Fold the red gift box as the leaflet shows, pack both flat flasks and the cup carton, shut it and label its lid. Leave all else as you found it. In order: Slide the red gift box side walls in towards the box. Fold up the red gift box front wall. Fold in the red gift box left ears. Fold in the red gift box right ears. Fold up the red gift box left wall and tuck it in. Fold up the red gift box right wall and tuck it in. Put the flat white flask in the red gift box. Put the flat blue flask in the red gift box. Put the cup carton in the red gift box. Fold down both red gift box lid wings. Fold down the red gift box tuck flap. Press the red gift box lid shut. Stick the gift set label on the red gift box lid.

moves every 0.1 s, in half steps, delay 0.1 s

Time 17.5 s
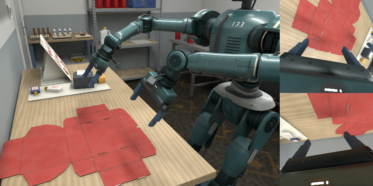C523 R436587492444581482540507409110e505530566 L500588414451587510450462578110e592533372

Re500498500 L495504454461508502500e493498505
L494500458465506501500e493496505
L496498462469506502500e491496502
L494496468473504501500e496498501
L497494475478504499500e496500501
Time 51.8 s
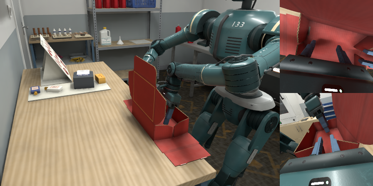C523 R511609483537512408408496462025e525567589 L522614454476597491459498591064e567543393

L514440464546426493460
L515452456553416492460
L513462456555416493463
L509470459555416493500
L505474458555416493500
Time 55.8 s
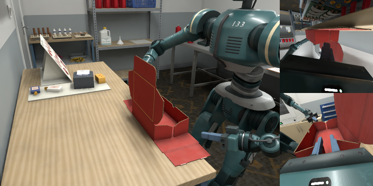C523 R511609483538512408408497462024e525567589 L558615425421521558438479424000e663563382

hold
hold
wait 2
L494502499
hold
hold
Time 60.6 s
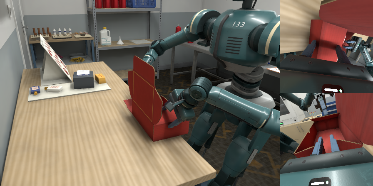C523 R511610482539512408408498461023e525568588 L526608443464583544469445578066e612581384

R500530510 L494524509428496481488
R498514510 L497526504435496489500
R498498508 L498530500444498496473e434486531
R499494506 L503540495456500505500e463484513
L507548487467502512500e488484498
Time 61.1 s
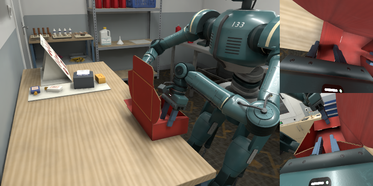C523 R511609483538514409408498461024e525566590 L525614443472595486463503593043e587577393

R500500500 L510548482473502513500e498486491
L508540483476502516464e498486491
L507522485489502514500e505486485
L508510483500502510500e515486479
L508506483503500505500e513486478
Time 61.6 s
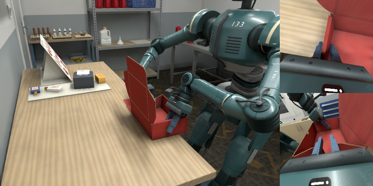C523 R511608484538515408408497462024e525565590 L527621440458586472464512592021e585573390

L504500491505498503500e508484483
L502496492504498501500
L502496490502498500500
L501498494
hold
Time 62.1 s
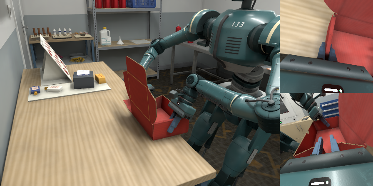C523 R511608483538514409408497461023e525566590 L528620438455586478463504593009e589569385

hold
hold
L501520496496500499506
L501538496495500497500
L501538496
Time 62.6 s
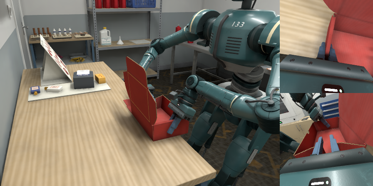C523 R511608483538514409408497461023e525566590 L527621438454586478463504593010e589570385

L500536498495500495506
L500534498
L500536498
hold
L501532496494498499510
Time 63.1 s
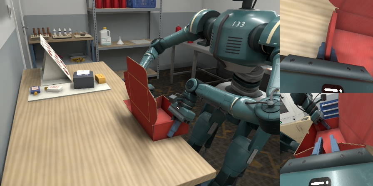C523 R511608483537515408408497462023e525565590 L528625438455587478464504593010e590571385

L499532496490498498509
L499532494488498498500
hold
hold
hold
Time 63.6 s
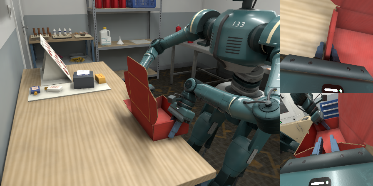C523 R512608483538514408408497462023e525566590 L528625438458587476464508593019e589571386

hold
hold
L496514497501498504517
L496496499507498504500
L494468499510498502500
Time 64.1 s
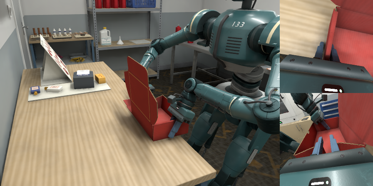C523 R512608483538514409408497461023e525566590 L528625438459588478464506593023e589570386

L494438501513498499500
L497406504513500486500
L497394505511500476540
L493422513508500479540
L490466520504500489540
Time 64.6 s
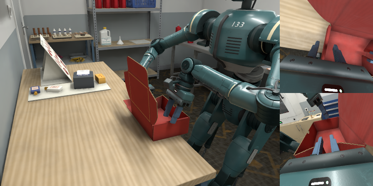C523 R512608483538514409408497461023e525566590 L527604438469594488463500593049e586561382

L486488530504500493534
L482492539
L478496548501502496500e459508541
L479498551501500496500
L487500534
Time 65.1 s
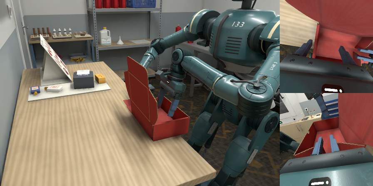C523 R512608483538515409408497461023e525566590 L523601448475596490463500593088e576560389

L496500511500500498500
hold
hold
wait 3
L502502500
hold
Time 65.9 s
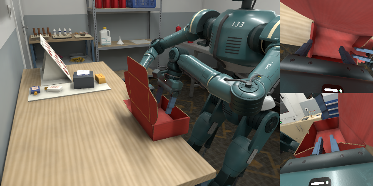C523 R511608483538514409408497461023e525566590 L522601451476597490463500593088e573560393

hold
L500500500
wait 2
Re512516502
Re524532505
Re528536504
Re528534502
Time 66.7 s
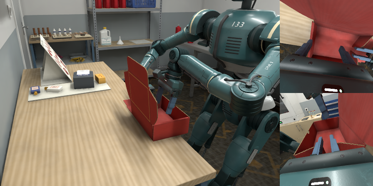C523 R511608483538514409408497461023e527569591 L522601451476597490463500593088e573561393

R500502500e529536498
Re529536496
Re532538494
Re532540492
Re533540488
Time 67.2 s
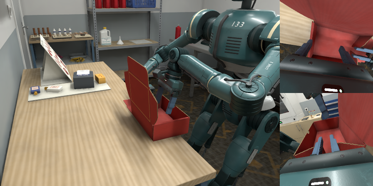C523 R511608483538515409408497461023e535578590 L522601451476597490463500593088e573561393

Re534540485
Re537540479
R498500500500502500476e535540477 L500502500
R498484502e522522490 L491530512
R497464505500504500500e508498510 L484568529
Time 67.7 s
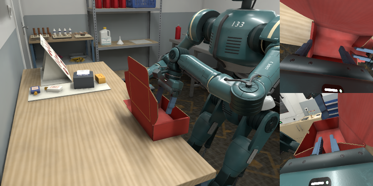C523 R511609484537515409408497462024e544589585 L522601451476597490463500593088e573561393

R486464538504510499500e510476541 L486590528
R475480581506516499500 L493598513
R472492605506520501500e540462572 L498578502
R473498609505522503500e551460570 L500546500
R490512596504528509500e570462568 L500530500
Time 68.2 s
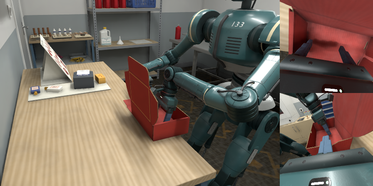C523 R507602498527519406404499472000e550583597 L519622456476597490463500593088e574569398

R515526577501536516500 L500526500
R536540565497538522500 L500522500
R551550560497538522500
R549548549500532518500
R529528526
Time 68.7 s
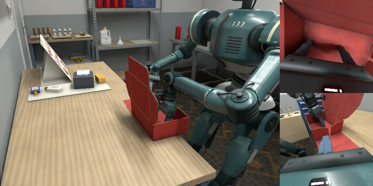C523 R512610520493521402401484504000e578577610 L519626456476596489463501593088e574571399

R507508506502504502500
hold
hold
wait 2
R498502498
R498502498498500500500
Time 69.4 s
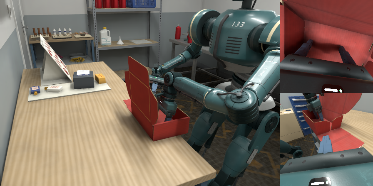C523 R516613523484522404403479511000e587577610 L519626456476596489463501593088e574571399

hold
hold
R523526507495508493500
R542554513493516486500
R533574509492514488500
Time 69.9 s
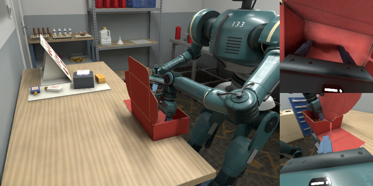C523 R518615523483520404403481514000e590578609 L519626456476597489463501593088e574571399

R506580499495508493500
R467552481
R441514467
R454472474
R482444488
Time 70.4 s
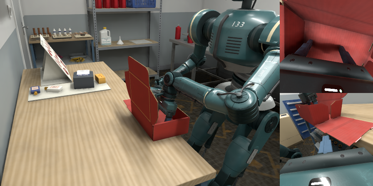C523 R516630521477517404403488521000e590588600 L519626456476596489463501593088e574571399

R495434485501498504500
R495436473505492515500
R493450464510482533500
R488464461514472552500
R483478466516466561500
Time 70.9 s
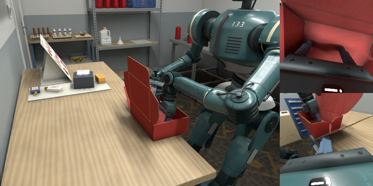C523 R513615515481519404404475514000e585583605 L519626456476596489462501593088e574571399

R484486468514464560500
R484490468510466561500
R485492466505466562540
R486494467501468564540
R486494470499472565540
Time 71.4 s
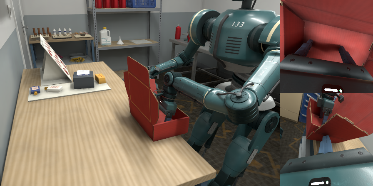C523 R509610506500524403436426481000e571588601 L519626456476596489462501593088e574571399

R487492475496474567540
R488492477494474566540
R488492479496476560540
R490490480498478551532e482518470
R491490482498484528500e481514472
